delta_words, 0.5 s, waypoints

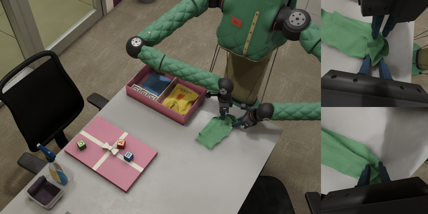R 350 1539 1140, 7 99 -14, 7 14 99, 24. L 420 1539 1094, -51 82 27, 54 7 84, 24. Base. Camera 2324, 1 79 61, 100 -1 0

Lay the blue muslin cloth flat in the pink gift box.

R left 12 up 51 away 6 tipaway 1 cw 1 tipright 1 open 3 L right 18 up 45 near 9 ccw 2 tipright 4 open 3 B500500500
